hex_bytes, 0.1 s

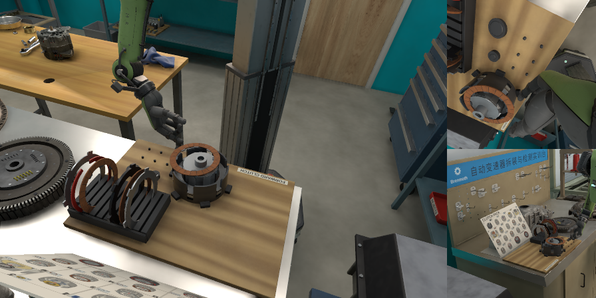R -88 499 638, 87 9 -49, -7 100 5, 35, tips 14 15 127, 22 82 129, 5 47 109, -10 40 66. Base. Camera 617, 5 66 75, 100 -7 0

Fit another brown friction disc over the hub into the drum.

8008008008008008004778057F07FD800800800800800800800800800800800800
